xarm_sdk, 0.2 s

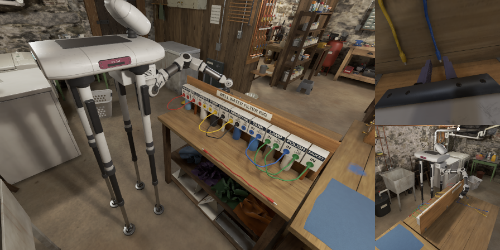R 709 -241 914, -30 -3 -95, 9 -100 0, 29. Base. Camera -282 -943 1625, 55 59 -59, 75 -66 4
arm.set_servo_cartesian([709.0, -240.5, 914.0, 179.7, 17.5, 5.3])
arm.set_gripper_position(220)
base.move(0.0, 0.0, 0.0)

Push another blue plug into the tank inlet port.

arm.set_servo_cartesian([697.3, -244.0, 882.0, 179.7, 17.6, 6.9])
arm.set_gripper_position(189)
